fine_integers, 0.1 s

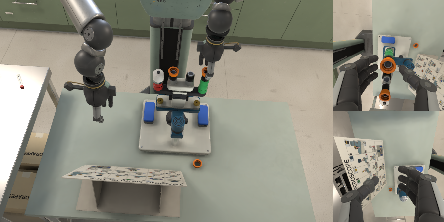R 603 -227 388, 1 0 -100, -100 0 -1, 45, tips 0 -32 145, 23 31 146, 0 31 146, -23 31 147. L 396 133 393, -4 1 -100, 100 0 -4, 48, tips 0 34 145, 23 -32 146, 0 -32 146, -23 -32 146. Base. Camera 1100 -31 1182, -54 2 -84, -4 100 5
60287,-22661,38771,-22151,22231,-156,4516,0,-3220,14489,2303,3089,14647,0,3066,14647,-2303,3084,14677,39604,13337,39321,-21912,-21992,308,4834,0,3378,14476,2303,-3185,14603,0,-3226,14649,-2303,-3221,14622,0,0,0

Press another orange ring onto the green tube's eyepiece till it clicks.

60262,-22646,38794,-22152,22231,-161,4546,0,-3234,14483,2303,3030,14667,0,3160,14639,-2303,3059,14697,39400,13349,40157,-22234,-22122,42,4891,0,3379,14481,2303,-3197,14596,0,-3210,14657,-2303,-3235,14616,-17,-4,-2
